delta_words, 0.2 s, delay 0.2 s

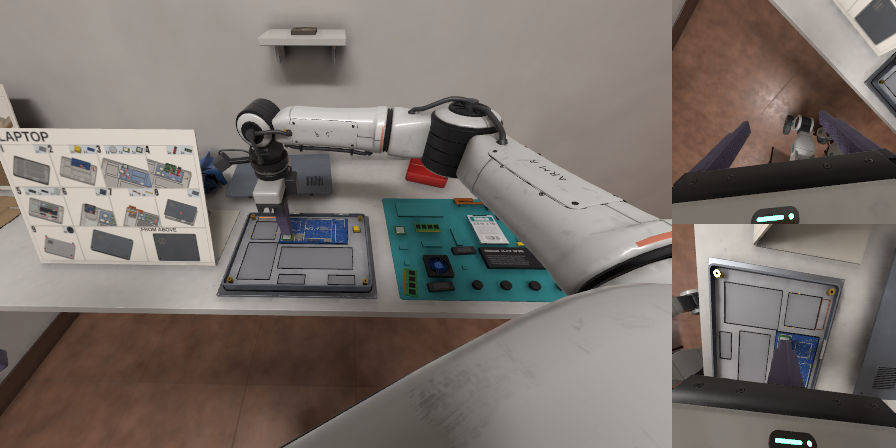R -122 423 377, 0 100 0, 2 0 100, 0. L -412 277 10, 0 100 0, 66 0 75, 128. Base. Head -24 47. Camera 1274, 0 73 68, 100 0 0

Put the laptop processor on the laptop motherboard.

R right 59 up 16 away 7 ccw 15 open 40 L right 0 B500500500
